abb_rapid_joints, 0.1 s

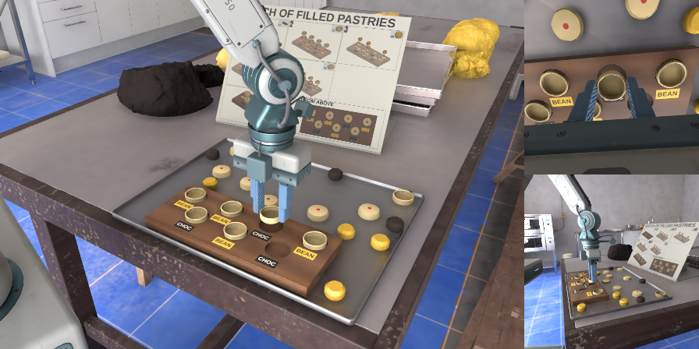R joints 0 31 -12 118 12 33 -37, 495 -74 56, 0 0 -100, 30 -95 0, 37. Torso joints 456. Base. Camera 107 -513 477, 55 65 -52, 76 -65 0
MoveAbsJ [-0.5,30.7,-12.2,117.7,11.6,32.6,-37.4], vmax, fine, tool0;
g_MoveTo 36.7;
Set_torso [456.4];
Set_base [0.0,0.0,0.0];

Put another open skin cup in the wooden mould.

MoveAbsJ [-0.4,31.2,-12.1,117.6,11.6,32.4,-37.4], vmax, fine, tool0;
g_MoveTo 36.6;
